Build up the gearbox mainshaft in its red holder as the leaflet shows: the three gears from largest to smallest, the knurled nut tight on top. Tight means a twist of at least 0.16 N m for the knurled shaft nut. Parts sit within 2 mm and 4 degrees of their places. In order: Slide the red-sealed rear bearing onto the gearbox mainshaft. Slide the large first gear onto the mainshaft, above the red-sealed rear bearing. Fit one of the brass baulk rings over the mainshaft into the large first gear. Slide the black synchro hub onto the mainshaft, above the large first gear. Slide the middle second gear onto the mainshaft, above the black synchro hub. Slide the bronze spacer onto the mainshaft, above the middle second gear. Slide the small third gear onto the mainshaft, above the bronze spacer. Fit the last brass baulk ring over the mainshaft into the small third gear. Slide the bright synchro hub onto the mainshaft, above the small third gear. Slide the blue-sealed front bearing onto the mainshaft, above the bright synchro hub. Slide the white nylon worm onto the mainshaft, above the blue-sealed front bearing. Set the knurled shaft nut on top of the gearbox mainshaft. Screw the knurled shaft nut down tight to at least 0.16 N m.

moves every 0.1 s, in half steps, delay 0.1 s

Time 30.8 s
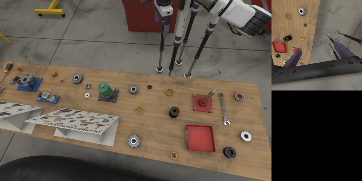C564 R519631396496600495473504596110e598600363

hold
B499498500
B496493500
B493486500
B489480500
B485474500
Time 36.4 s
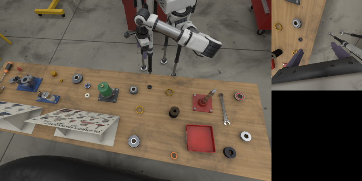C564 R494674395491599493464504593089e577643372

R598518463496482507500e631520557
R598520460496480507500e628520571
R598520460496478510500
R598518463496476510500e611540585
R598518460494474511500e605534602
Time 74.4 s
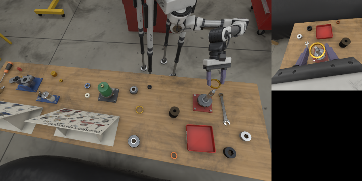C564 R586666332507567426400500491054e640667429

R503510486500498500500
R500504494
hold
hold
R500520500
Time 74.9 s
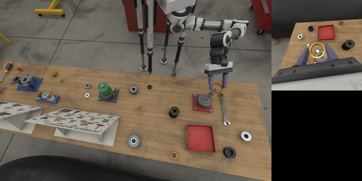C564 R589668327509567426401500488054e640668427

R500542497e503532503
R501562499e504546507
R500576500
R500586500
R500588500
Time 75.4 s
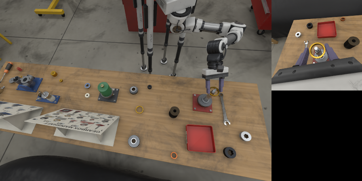C564 R589681326509567426401500487054e641676429

R499586501
R501578501
R499566501
R499552501
R501538501
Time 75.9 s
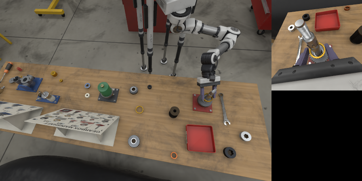C564 R589703326509567426401500488054e640690433

R501528501
R499524501
R499522501
R500512500
hold
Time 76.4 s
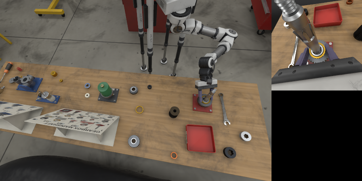C564 R589710326509567426401500487054e640695435

hold
R500504500501500499516
hold
hold
hold
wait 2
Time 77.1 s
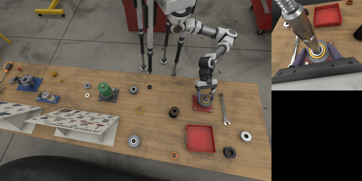C564 R589710326509567426401500487070e640695435

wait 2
R500494520
R498482541501502499500
R496466559500504500500
R501456566500506500500
R528448557500508500500
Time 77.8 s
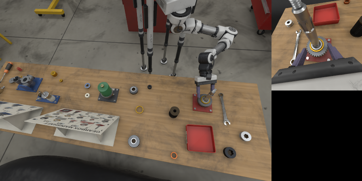C564 R588707334508567426401500489070e641694441

R558444536500508500500
R579450504499506501500
R588460476499506501500
R590468454499506499500
R586472442499506499500
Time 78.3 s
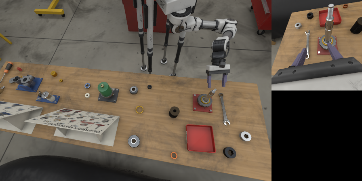C564 R601695341504566425400500495070e643689456

R572478425497506500500
R555484413497504500500
R530494401497504500500
R507502395499504499500
R489510394499504499500
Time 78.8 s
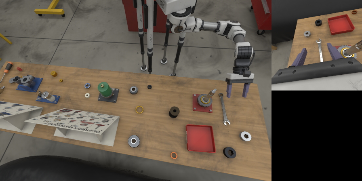C564 R621689320499565424400500501070e643686443

R479516395499504499500
R474520396497504500500
R474524396497504500500
R477530396
R479532398499502499500
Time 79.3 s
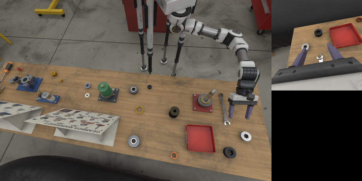C564 R616694291495565424400499506070e636683419

R480536399497502500500
R484538404497502500500
R488544414
R490544426499502499500
R494544442
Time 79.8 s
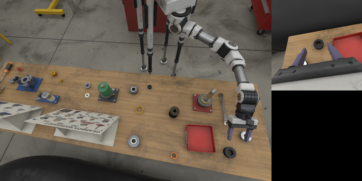C564 R613704265493565424400499508070e623684397

R495542455
R496538470
R496530482499500499500
R499518490
R497508497
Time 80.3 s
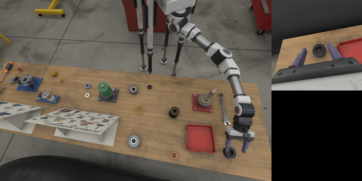C564 R612715254493565424400500509070e614686388

hold
hold
hold
R497514494
R494526491
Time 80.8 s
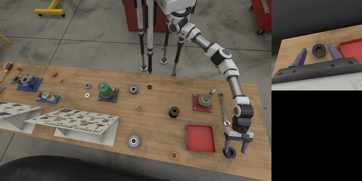C564 R611716254493564424400500509070e614687388

R494530491
R497526494
R497524497
R499524499
R501520499
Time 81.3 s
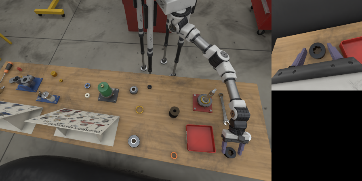C564 R610723252493564424400500509070e612690387

R501516499
R500510500
hold
hold
R500500500500498500460
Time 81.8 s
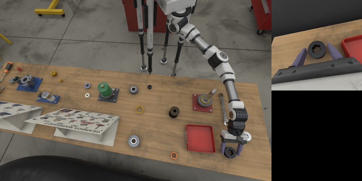C564 R610726252493564424400500509070e611692387

R500500500500498500460
R500498500500500500460
R500500500500500500460
R500500500500500500490
R500500500500500500490
R500500500500500500490
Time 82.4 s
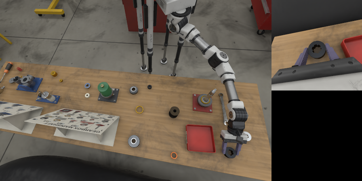C564 R610726252494564424400500508057e611691387

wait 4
R499478501
R499456504
R496434516500496500500
R493424530499492501500
R488422545500490500500
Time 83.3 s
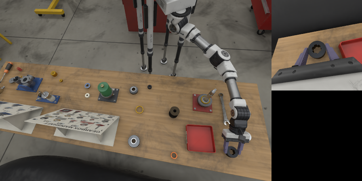C564 R610721253494565424400500508057e613688388

R485422559500490500500
R482422565500490500500
R484422566500492500500
R484422566500492500500
R485422568500490500500
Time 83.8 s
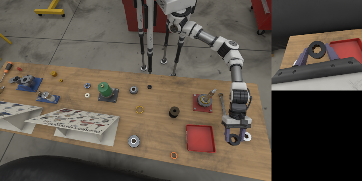C564 R606697269502564423400500498057e625680399

R486420566500490500500
R488418565501492501500
R488418565501492501500
R486418566500492500500
R486422569500492500500
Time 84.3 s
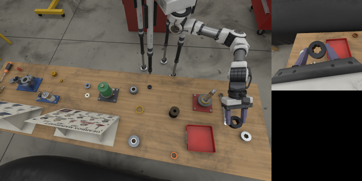C564 R603676287508564424401500489057e631669408

R485428573500492500500
R481438580500494500500
R478450586500494500500
R472470589501494501500
R468490590501494501500
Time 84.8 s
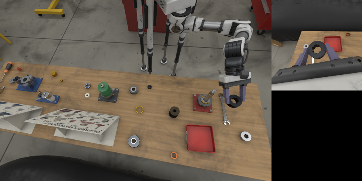C564 R598658307514564424402500482057e635659418

R468510582500496500500e515508533
R469522569500496500500e512514524
R475534552e510514521
R481538535
R489534514
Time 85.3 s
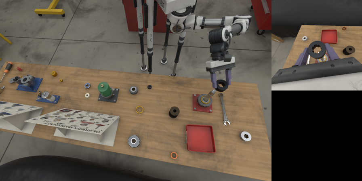C564 R589661327517564425402500478057e639660427

R496528499500498500500
R500516494
R500504497500500500500
R500500500
hold
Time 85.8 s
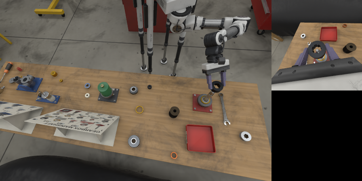C564 R588667328517564425403500477057e640663428

hold
hold
R504516496
R506534492500502500500
R504544493
R503544497
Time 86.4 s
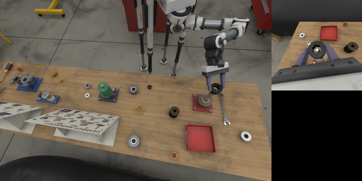C564 R589672327517564425402500478057e640665428

R500536500
R499528501
R499528501
R500530503
R501526501
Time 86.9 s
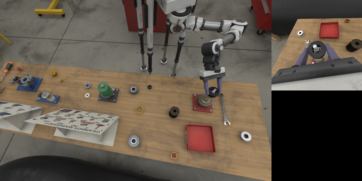C564 R589681327517564425402500478057e641671429

R500520500
R499512501
hold
hold
hold
R500514500
